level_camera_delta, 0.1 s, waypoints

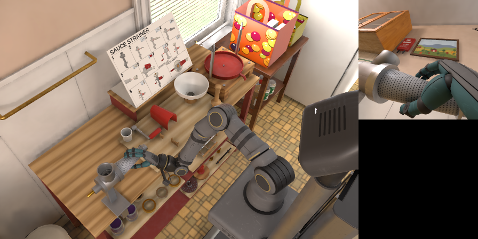R -191 1049 632, -98 17 -12, -19 -97 15, 59, tips 13 4 104, 18 75 106, 3 75 106. Base. Camera 1220, 0 78 63, 100 -1 0

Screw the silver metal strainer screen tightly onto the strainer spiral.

R500500500499500499489t500507500i500495500m500493500 B500499500
